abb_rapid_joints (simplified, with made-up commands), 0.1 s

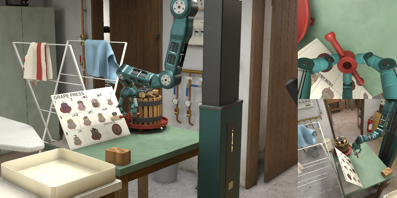R joints -5 6 96 -39 -93 -105, 432 -38 150, 0 1 -100, -26 97 1, 32, tips 0 -25 151, 21 12 151, -20 12 151. Torso joints 843. Base. Camera -900 1703 621, 56 -81 -18, -82 -57 0
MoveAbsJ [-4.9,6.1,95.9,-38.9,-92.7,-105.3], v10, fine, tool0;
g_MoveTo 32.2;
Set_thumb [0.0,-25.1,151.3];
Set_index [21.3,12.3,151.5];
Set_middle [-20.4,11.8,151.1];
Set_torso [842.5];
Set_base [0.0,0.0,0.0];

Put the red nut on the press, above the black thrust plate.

MoveAbsJ [2.3,9.5,100.4,-39.2,-97.5,-112.2], v400, fine, tool0;
g_MoveTo 17.3;
Set_thumb [0.0,-11.1,145.3];
Set_index [2.2,0.8,141.2];
Set_middle [-1.6,1.5,141.1];
Set_base [-0.1,0.0,0.0];
